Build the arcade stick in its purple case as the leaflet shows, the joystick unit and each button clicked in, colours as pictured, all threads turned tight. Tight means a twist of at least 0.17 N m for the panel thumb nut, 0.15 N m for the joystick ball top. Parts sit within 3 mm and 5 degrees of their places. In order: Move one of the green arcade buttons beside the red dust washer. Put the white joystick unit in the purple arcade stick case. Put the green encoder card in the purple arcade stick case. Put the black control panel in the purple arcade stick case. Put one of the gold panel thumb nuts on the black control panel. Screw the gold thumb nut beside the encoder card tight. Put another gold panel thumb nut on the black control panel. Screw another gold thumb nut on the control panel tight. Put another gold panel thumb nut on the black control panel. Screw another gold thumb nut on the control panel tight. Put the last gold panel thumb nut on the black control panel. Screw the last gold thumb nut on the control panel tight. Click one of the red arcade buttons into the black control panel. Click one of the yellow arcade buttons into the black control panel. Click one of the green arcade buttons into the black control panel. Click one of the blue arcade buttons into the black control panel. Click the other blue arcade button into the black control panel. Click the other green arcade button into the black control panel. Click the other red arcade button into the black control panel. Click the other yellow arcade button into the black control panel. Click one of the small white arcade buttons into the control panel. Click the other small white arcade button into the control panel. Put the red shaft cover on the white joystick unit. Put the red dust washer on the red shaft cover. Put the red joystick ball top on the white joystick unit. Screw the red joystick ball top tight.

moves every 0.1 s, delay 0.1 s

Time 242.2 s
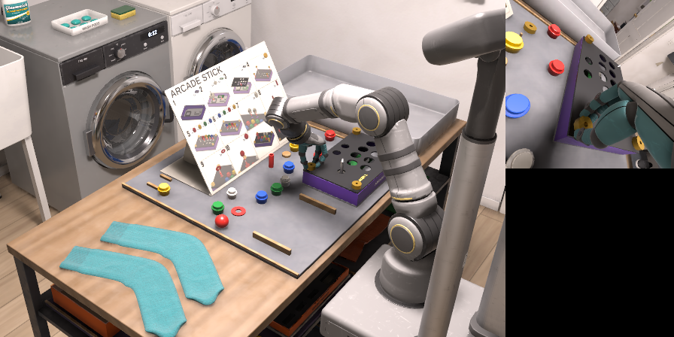C534 R543737612500600501592500540016t510524605i518551605m503554606e569661545

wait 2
Rt510521493
hold
Rt508516495i498490496m501492497
Rt503506499i499497499m500497499
Rt500499500i500501500m500501500
Rt500499500i500501500m500501500
Rt500498500i500502500m500502500
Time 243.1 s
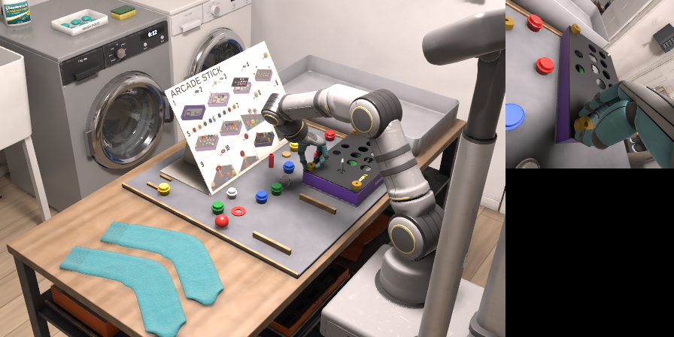C534 R543737611500600501596500529019t509522605i520553606m503555606e568663546

Rt500498500i500501500m500503500
Rt501495500i500506500m500506500
Rt502494500i499509499m500506500
Rt503496500i498508499
Ri498504500
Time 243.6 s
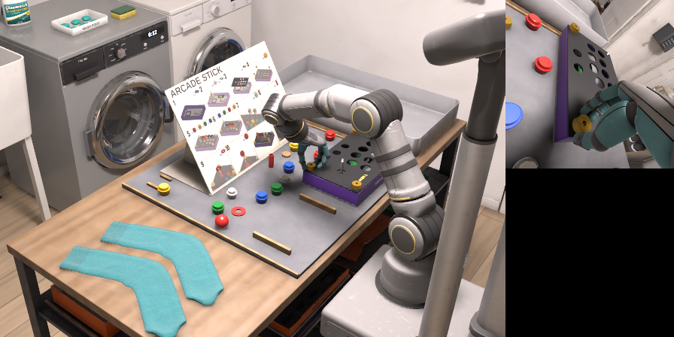C534 R543737611500600501596500529031t510517605i519560606m503560606e568662546

Rt502500500m501501499
Ri500499500
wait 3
R500492500
R501485503499498500500t501499500i500502500m500502500
R501479517500486500500
